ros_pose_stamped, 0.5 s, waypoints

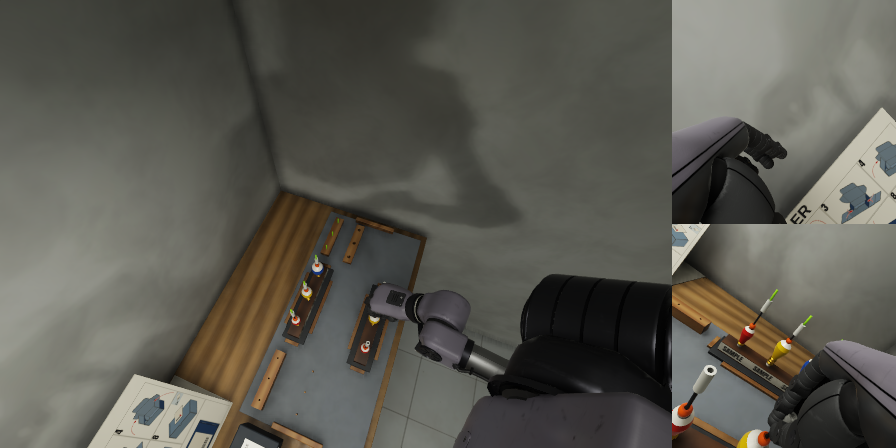R 226 -277 175, 11 1 -99, 98 17 11, 0, tips 15 43 123, 21 52 125, 5 55 125, -12 43 56, -28 40 51. L 450 339 395, 0 0 -100, -100 0 0, 96, tips 15 12 123, 26 -105 124, 5 -106 125, -16 -106 122, -40 -102 103. Base. Head -54 60. Camera 199 -54 987, 29 -40 -87, -81 -58 0
right_pose: {position: {x: 0.2258, y: -0.2766, z: 0.1747}, orientation: {x: 0.643, y: 0.764, z: 0.040, w: 0.037}}
right_gripper: {position: 0.0000}
right_thumb: {thumb_x: 0.0149, thumb_y: 0.0429, thumb_z: 0.1227}
right_index: {index_x: 0.0208, index_y: 0.0515, index_z: 0.1249}
right_middle: {middle_x: 0.0050, middle_y: 0.0555, middle_z: 0.1254}
right_ring: {ring_x: -0.0118, ring_y: 0.0428, ring_z: 0.0560}
right_little: {little_x: -0.0277, little_y: 0.0401, little_z: 0.0510}
left_pose: {position: {x: 0.4504, y: 0.3392, z: 0.3948}, orientation: {x: 0.707, y: -0.707, z: 0.001, w: 0.000}}
left_gripper: {position: 0.0960}
left_thumb: {thumb_x: 0.0150, thumb_y: 0.0120, thumb_z: 0.1231}
left_index: {index_x: 0.0259, index_y: -0.1054, index_z: 0.1244}
left_middle: {middle_x: 0.0050, middle_y: -0.1062, middle_z: 0.1253}
left_ring: {ring_x: -0.0161, ring_y: -0.1063, ring_z: 0.1217}
left_little: {little_x: -0.0397, little_y: -0.1020, little_z: 0.1032}
base: {forward: 0.0000, left: 0.0000, turn_left: 0.000}
head: {pan: -0.948, tilt: 1.052}

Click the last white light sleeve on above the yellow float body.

right_pose: {position: {x: 0.2277, y: -0.2761, z: 0.1753}, orientation: {x: 0.643, y: 0.764, z: 0.034, w: 0.028}}
right_thumb: {thumb_x: 0.0158, thumb_y: 0.0510, thumb_z: 0.1197}
right_index: {index_x: 0.0208, index_y: 0.0467, index_z: 0.1229}
right_middle: {middle_x: 0.0050, middle_y: 0.0506, middle_z: 0.1236}
right_ring: {ring_x: -0.0116, ring_y: 0.0424, ring_z: 0.0566}
right_little: {little_x: -0.0274, little_y: 0.0398, little_z: 0.0515}
left_pose: {position: {x: 0.4495, y: 0.3400, z: 0.3956}, orientation: {x: 0.707, y: -0.707, z: 0.000, w: 0.000}}
left_thumb: {thumb_x: 0.0150, thumb_y: 0.0119, thumb_z: 0.1231}
base: {forward: 0.0000, left: 0.0002, turn_left: 0.000}
